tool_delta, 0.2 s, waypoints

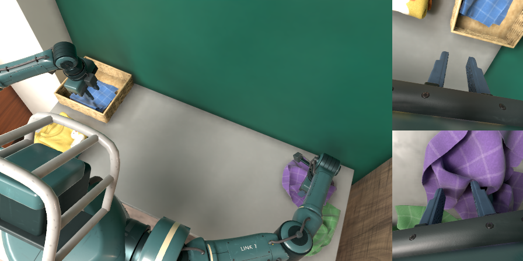R 444 1100 377, 1 100 -1, 57 1 82, 43. L -311 912 643, 12 99 11, 35 -14 93, 30. Base. Camera 1911, 4 88 48, 100 -5 0

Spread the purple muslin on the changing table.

R505501511500500494500 L500500500 B500500500
